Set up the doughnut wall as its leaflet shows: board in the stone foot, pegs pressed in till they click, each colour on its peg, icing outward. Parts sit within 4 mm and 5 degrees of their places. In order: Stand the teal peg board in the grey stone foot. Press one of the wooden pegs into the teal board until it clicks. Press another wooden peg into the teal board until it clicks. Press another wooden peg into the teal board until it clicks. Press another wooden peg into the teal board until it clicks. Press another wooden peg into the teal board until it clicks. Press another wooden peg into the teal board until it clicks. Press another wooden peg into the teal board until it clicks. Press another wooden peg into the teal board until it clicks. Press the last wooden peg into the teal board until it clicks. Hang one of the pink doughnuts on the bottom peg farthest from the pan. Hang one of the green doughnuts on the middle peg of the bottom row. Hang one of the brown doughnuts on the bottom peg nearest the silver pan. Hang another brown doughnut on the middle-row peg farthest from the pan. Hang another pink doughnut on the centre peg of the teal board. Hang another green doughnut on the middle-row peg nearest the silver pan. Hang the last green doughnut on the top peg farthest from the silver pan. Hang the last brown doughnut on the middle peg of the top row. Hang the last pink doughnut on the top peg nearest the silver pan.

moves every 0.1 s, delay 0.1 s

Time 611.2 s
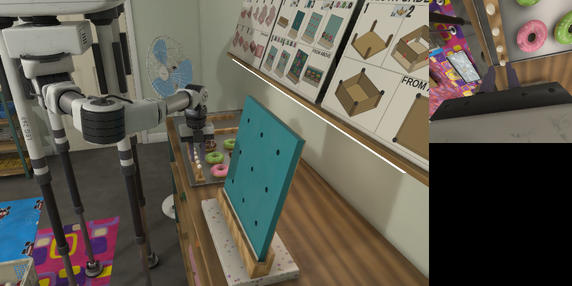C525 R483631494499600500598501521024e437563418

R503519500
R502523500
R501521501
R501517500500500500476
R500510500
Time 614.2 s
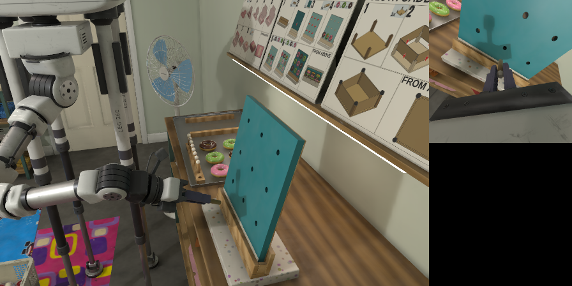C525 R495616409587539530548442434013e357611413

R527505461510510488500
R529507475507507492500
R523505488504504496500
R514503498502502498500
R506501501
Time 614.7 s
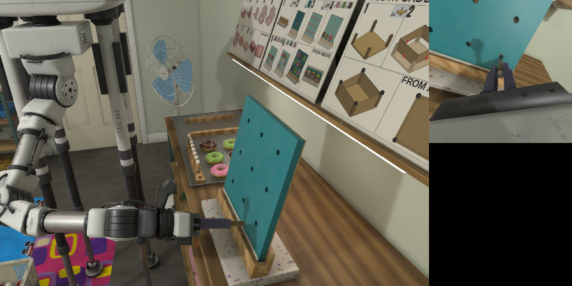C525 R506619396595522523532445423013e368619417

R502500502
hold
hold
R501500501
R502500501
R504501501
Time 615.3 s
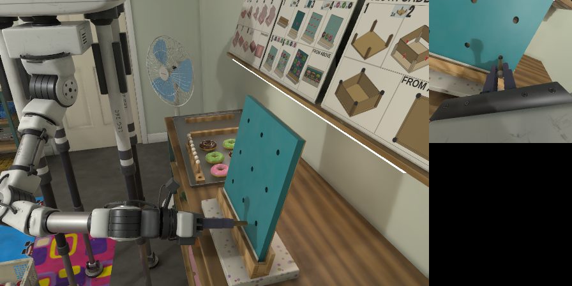C525 R507619396595522523532445423013e368619416

R504501501
R504501502
R504501502
R505501502
R505501501
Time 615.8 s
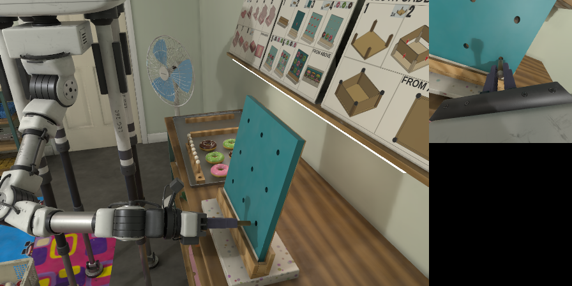C525 R509619397595522523532445423013e370619416

R504501501
R504500501
R504500502
R505501502
R505502502
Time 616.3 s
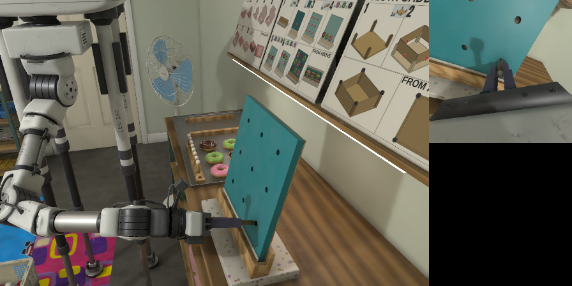C525 R512619398595522523531445423013e372619416

R505501501
R505501501
R505501502
R505501502
R506502502
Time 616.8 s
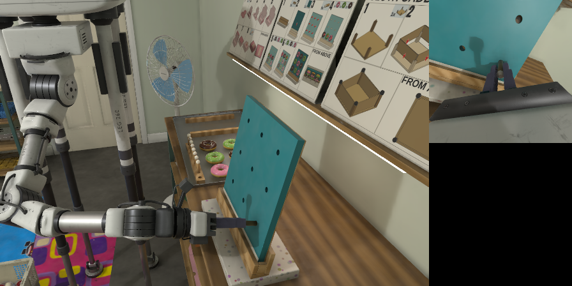C525 R514620398595522523531445423013e374619415

R506502502
R506502502
R507502503
hold
R504501502
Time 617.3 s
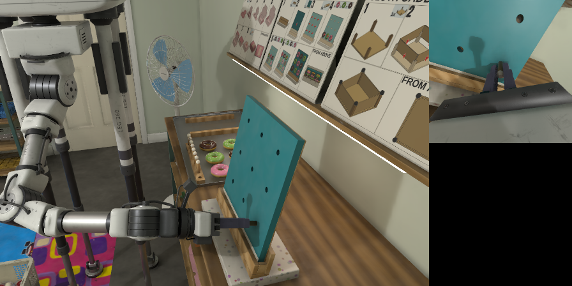C525 R516621399595522523531445423013e376619415

hold
hold
R500500500
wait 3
R501500501500500500514
R501500500500500500511
hold
hold
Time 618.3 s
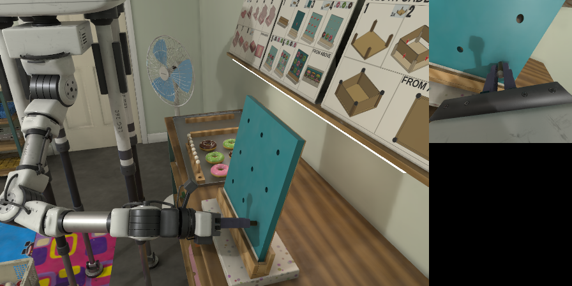C525 R516621399595522523531445423013e376619415

hold
R500500500
R498500500
R495499500
R489497499
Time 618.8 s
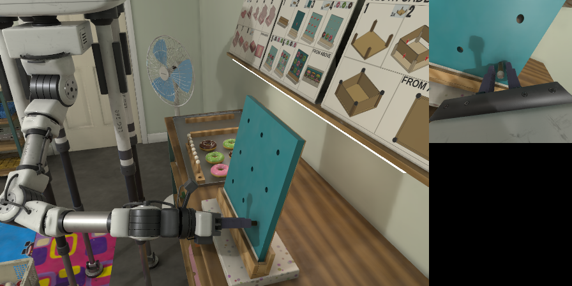C525 R516621399595522523531445423024e376619415

R479495497499499501500
R470493501498498502500
R465492512496496505500
R466492526493494508500
R470494541489491512500
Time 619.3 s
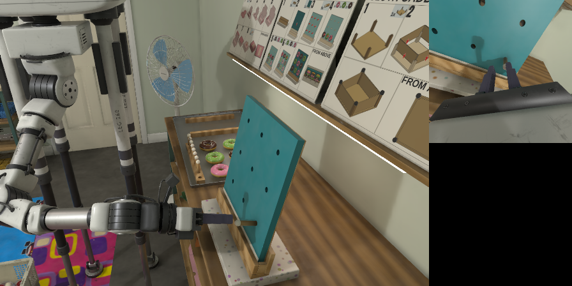C525 R504618401593526524536443426024e365617416

R475496552487488515500
R480499558486487516500
R484501559485487517500
R486501560485487517500e522458478
R488501559485487517500
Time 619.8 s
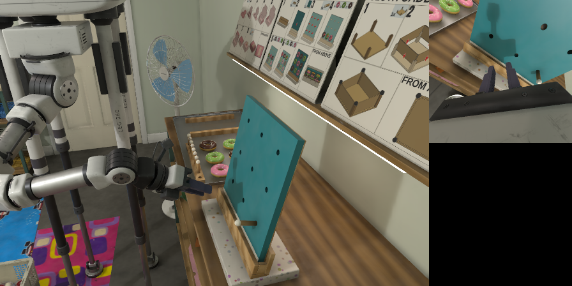C525 R492616428576557532564442449024e358598406

R489503559486487517500
R489504558486487517500
R490504557485487516500
R491505557485487516500
R491506557486487517500
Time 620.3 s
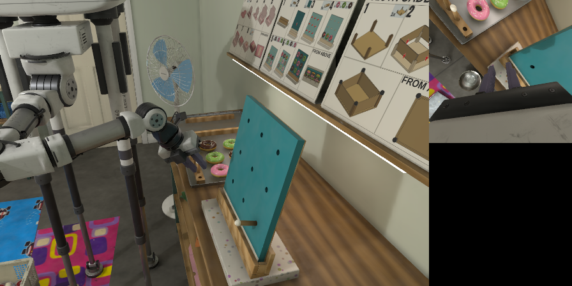C525 R487618463543587525590460485024e391572398

R492508556486487517500
R493511555485487516500
R493515552486488516500
R494519547488490514500e566495545
R495521538491492511500
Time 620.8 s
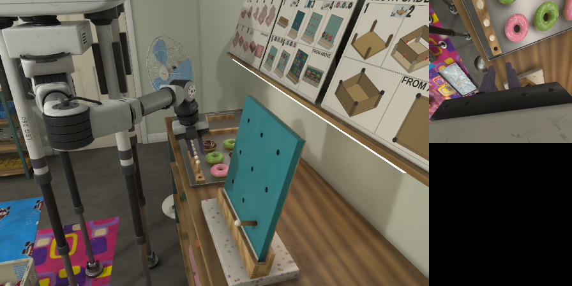C525 R484623490512599509598487511024e426560410

R497519525494495507500
R498513514497497503500
R499507506
hold
R500500500500500500500
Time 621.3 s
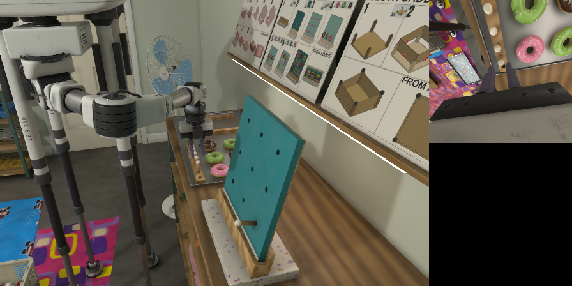C525 R483631503500600499598500521024e442562423

hold
R501502500
R501508500
R501515500
R500521500
R500522500
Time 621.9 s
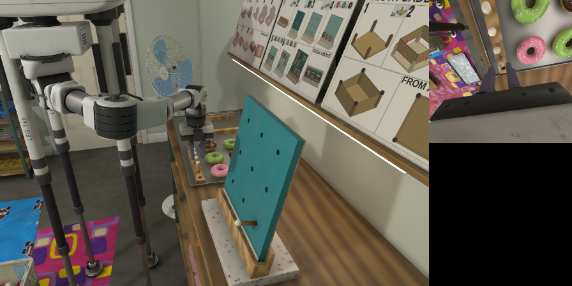C525 R483636503500600499598500521024e443565423

R500520501501500500500
R500515500501500500476
R500507500500500500500
hold
R500500500
